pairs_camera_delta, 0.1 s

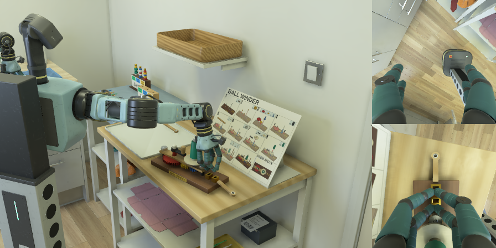R 98 164 1496, 20 95 25, -69 32 -65, 0, tips 18 -6 131, 19 7 131, -19 6 132, -19 -6 132. L -798 -168 1828, 0 92 40, 94 14 -31, 112, tips 19 66 131, 19 -66 131, -19 -66 131, -19 66 131. Base. Camera 1620, 0 -92 -40

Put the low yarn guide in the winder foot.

R: position x=+3 y=-27 z=-2 rotation rx=+0.5 ry=-9.6 rz=-3.0 grip=+14 thumb thumb_x=+0 thumb_y=-10 thumb_z=+0 index index_x=+0 index_y=+10 index_z=+0 middle middle_x=+0 middle_y=+11 middle_z=-1 ring ring_x=+0 ring_y=-11 ring_z=-1 | L: position x=+0 y=+0 z=+0 | base forward=+0 left=+0 turn_left=+0.0
